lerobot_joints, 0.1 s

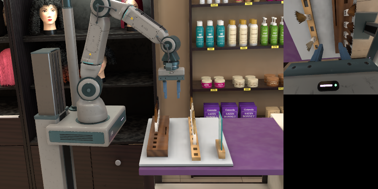R joints -13 9 -24 116 4 55 -109, 457 -65 176, 0 -1 -100, -99 -10 0, 44. Torso joints 545. Base. Camera 659 -1633 632, -20 94 -27, 98 20 -5
{"j1.pos": -13.1, "j2.pos": 9.0, "j3.pos": -24.1, "j4.pos": 116.2, "j5.pos": 3.6, "j6.pos": 55.4, "j7.pos": -108.6, "grip.pos": 40, "t1.pos": 545.2, "forward.pos": 0.0, "left.pos": 0.0, "turn_left.pos": 0.0}

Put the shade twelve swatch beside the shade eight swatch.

{"j1.pos": -17.1, "j2.pos": 12.7, "j3.pos": -22.3, "j4.pos": 112.3, "j5.pos": 5.2, "j6.pos": 55.8, "j7.pos": -103.4, "grip.pos": 40, "t1.pos": 545.1, "forward.pos": 0.0, "left.pos": 0.0, "turn_left.pos": 0.0}
